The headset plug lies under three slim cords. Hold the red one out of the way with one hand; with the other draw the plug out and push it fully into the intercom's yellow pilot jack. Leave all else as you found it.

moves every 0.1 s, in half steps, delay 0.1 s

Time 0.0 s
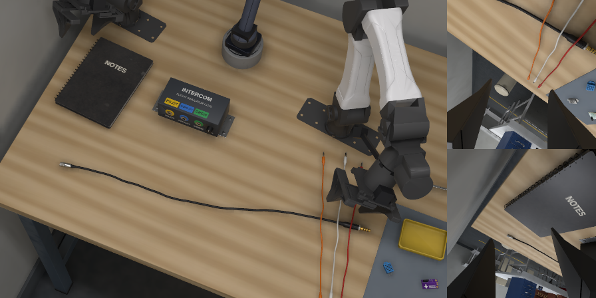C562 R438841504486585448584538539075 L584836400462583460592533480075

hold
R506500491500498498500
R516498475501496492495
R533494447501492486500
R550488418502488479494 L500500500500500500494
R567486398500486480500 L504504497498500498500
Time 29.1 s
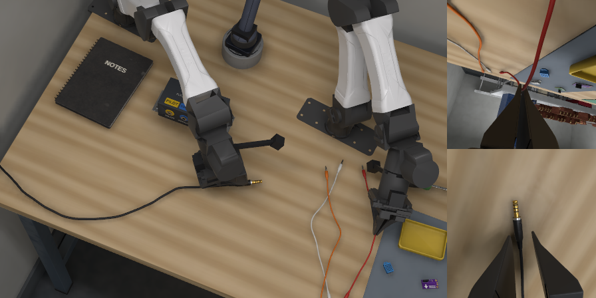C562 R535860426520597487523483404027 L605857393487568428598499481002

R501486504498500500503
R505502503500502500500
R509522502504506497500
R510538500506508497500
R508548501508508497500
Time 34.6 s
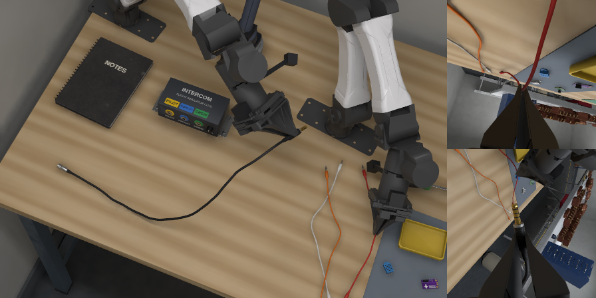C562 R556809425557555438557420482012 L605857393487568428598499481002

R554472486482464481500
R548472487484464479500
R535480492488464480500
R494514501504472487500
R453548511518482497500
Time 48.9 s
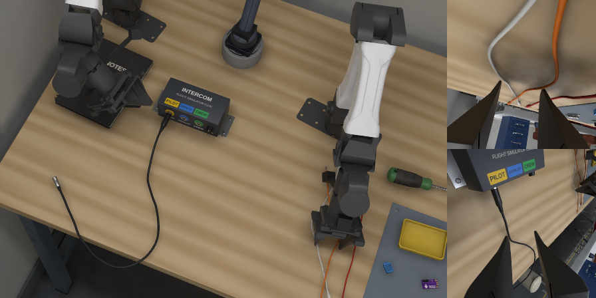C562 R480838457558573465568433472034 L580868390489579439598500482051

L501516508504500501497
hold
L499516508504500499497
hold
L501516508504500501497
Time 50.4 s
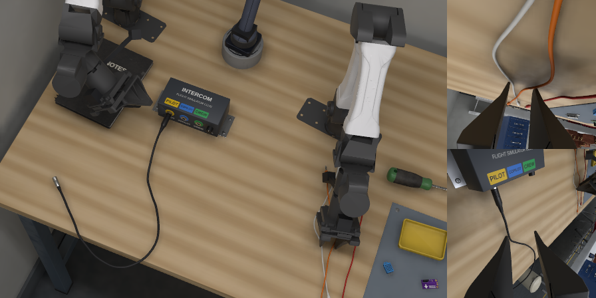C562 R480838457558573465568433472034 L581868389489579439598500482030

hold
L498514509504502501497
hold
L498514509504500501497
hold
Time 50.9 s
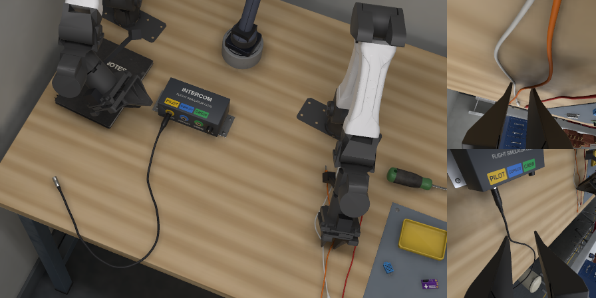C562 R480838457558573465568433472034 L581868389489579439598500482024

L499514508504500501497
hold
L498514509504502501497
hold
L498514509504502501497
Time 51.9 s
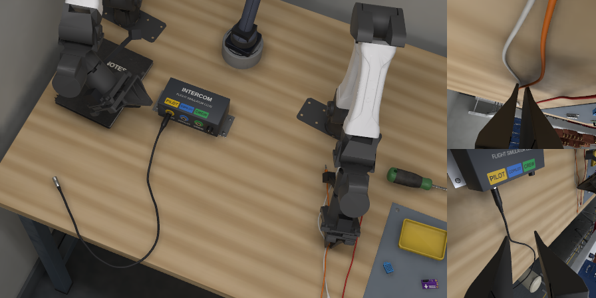C562 R480838457558573465568433472034 L581868389489579439598500482009

L498512511504500501497
L505504515
L512496522502500502500
L515496528
L515502526502500502517
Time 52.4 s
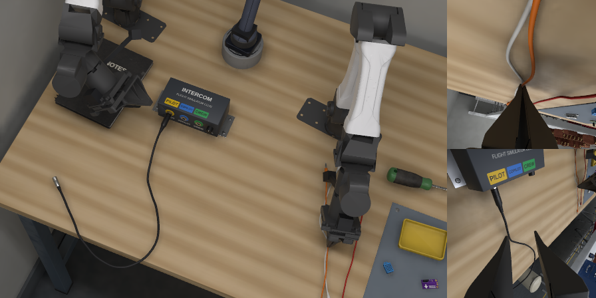C562 R480838457558573465568433472034 L582868390489579439598500482001

L510504519
hold
hold
L503500508
L503478506500502500500
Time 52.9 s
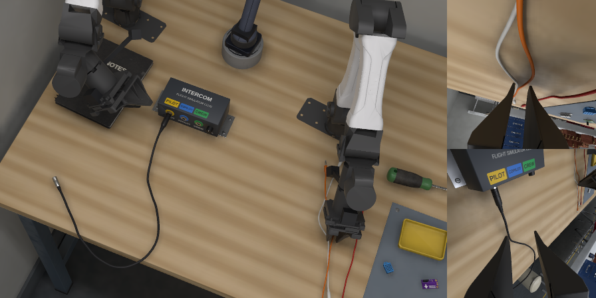C562 R480838457558573465568433472034 L583868393489579439599500483018

L502450502496500501503
L511420496492498501500
L523400494486492503506
L542394494480486502500
L554400496476484502503
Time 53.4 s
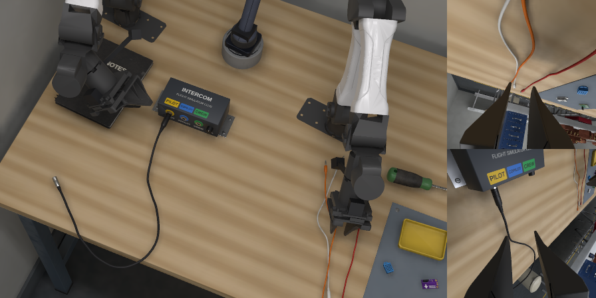C562 R480838457558573465568433472034 L586856393490577437599500485027

L550422497478486502500
L536444499484490503500
L518464501490494502500
L508478501
hold
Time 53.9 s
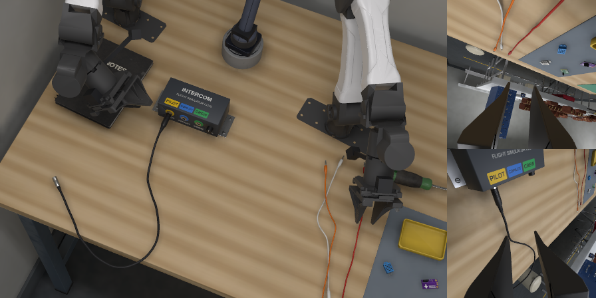C562 R480838457558573465568433472034 L596841393497567426600500496030

hold
L494514513506500499507
L483540528514498499524
L469570540522500500500
L456590549528504499514
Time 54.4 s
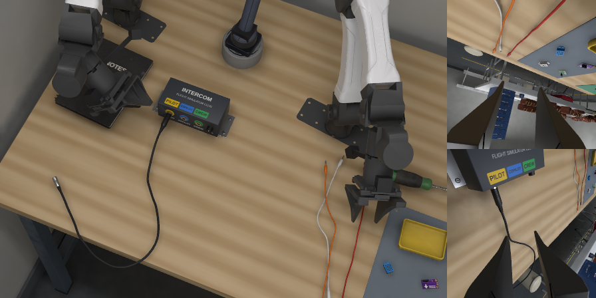C562 R480838457558573465568433472034 L595843394498569427600500497054

L454594547528506497500
L456584539522506496500
L470566524514504497500
L484552513
L494544503
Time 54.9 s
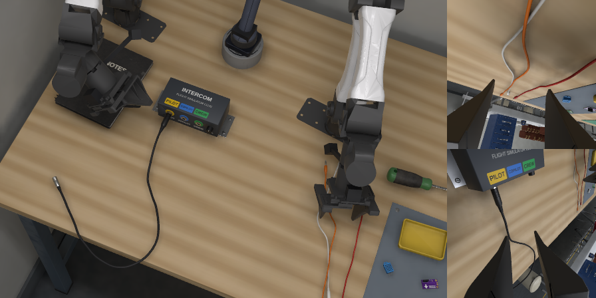C562 R480838457558573465568433472034 L584861403496581441600500492068

L496542503502500500503
L499536506
L500528510504500499500
L499520508
L499520508504500499497
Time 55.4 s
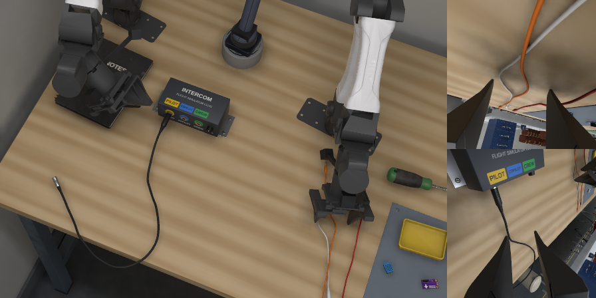C562 R480838457558573465568433472034 L584868404495581442600500492071

hold
L499520508504500501497
hold
L496520509504500501497
hold
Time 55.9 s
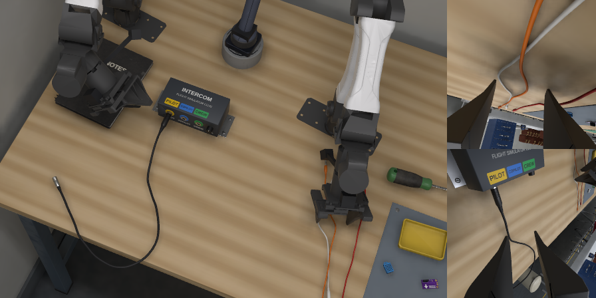C562 R480838457558573465568433472034 L584868403496581442600499492065

L498518511504500501497
hold
L496518511504502501497
hold
L496518511504500501497
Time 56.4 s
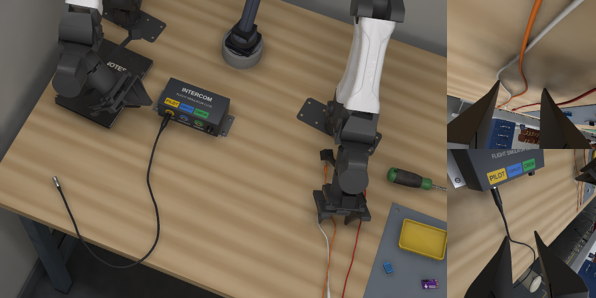C562 R480838457558573465568433472034 L584868403497581442600499493055

hold
L496518511504502501497
hold
L496518511504502501497
hold
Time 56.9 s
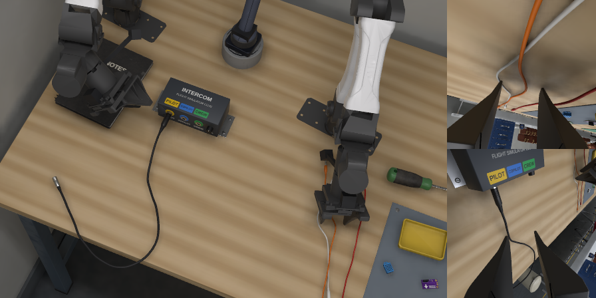C562 R480838457558573465568432472034 L584868403497581441600499493049

L494518511505502503497
hold
L494518511505502503497
hold
L492518512505502503497
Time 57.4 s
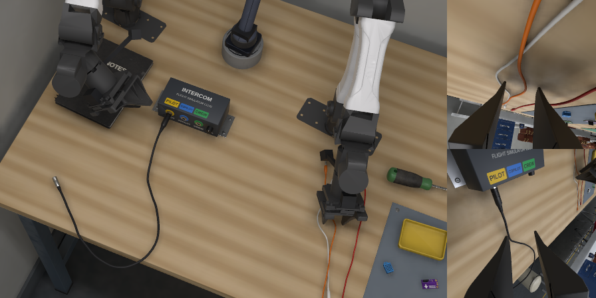C562 R480838457558573465568432472034 L584868403497581441600498493040

hold
L494518511505502503497
hold
L494518511505502503497
hold
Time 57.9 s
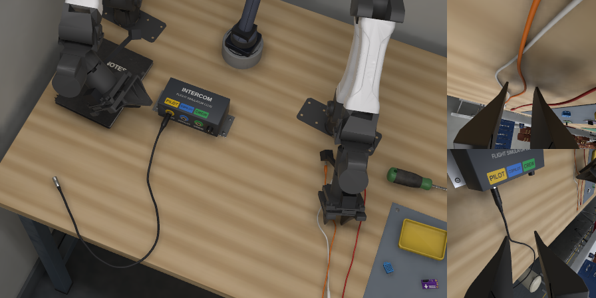C562 R480838457558573465568432472034 L584868403498581441600498493034

L492518512507504503497
hold
L492518512505502503497
hold
L492518512505502505497
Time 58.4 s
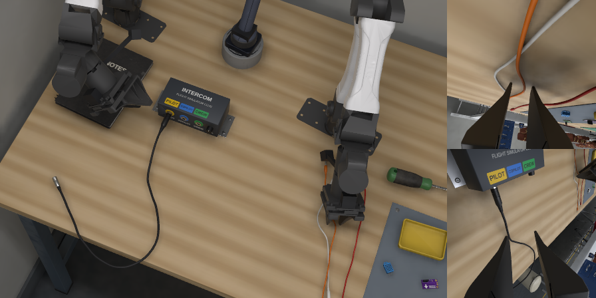C562 R480838457558573465568432472034 L585868403498581441600498493025

hold
L490518514507504505497
hold
L490516512507504505497
hold
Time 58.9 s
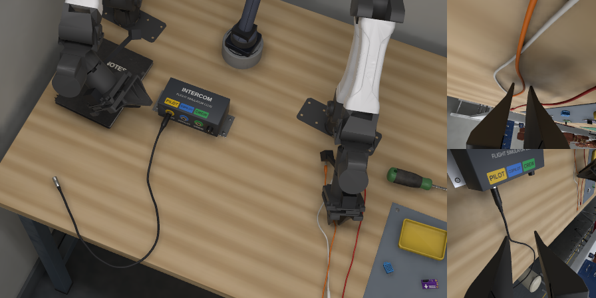C562 R480838457558573465568432472034 L585868403498581441600497493019

L490516512505502505497
hold
L490512512
L490492510503504506500
L491466506501504506504
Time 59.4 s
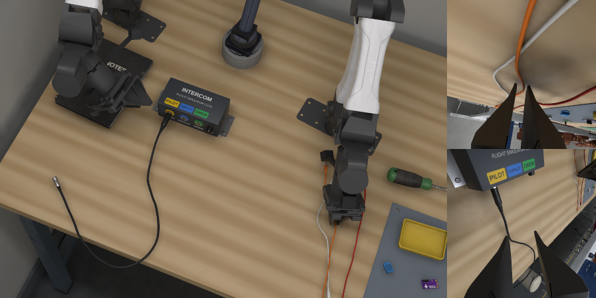C562 R480838457558573465568432472034 L585868403498581441600497494013

L495438497497504505500
L503418481489504506507
L520410464483500505500
L536412453478496504505
L542420443476494502500
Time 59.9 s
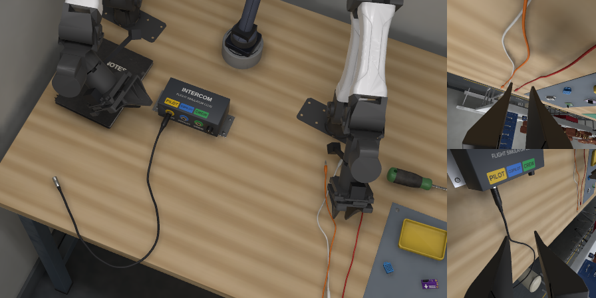C562 R480838457558573465568432472034 L587854400495577436600500493029

L540430442478494500503
L534444451480494502500
L528456462484496501500
L516472479
L507480484
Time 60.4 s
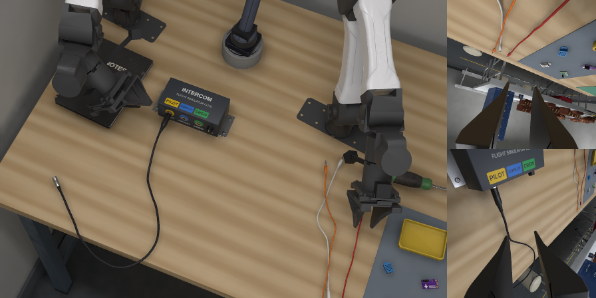C562 R480838457558573465568432472034 L595842391498568426600500498032

hold
hold
hold
hold
hold
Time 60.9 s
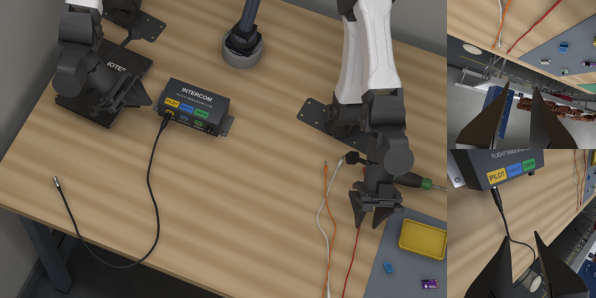C562 R480838457558573465568432472034 L596841390498567426600500498032

hold
hold
hold
hold
hold
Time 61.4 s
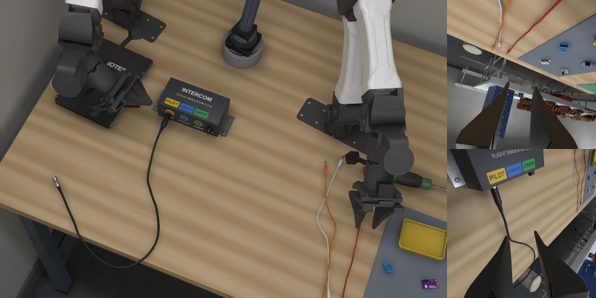C562 R480838457558573465568432472034 L596841390498567426600500498032

done
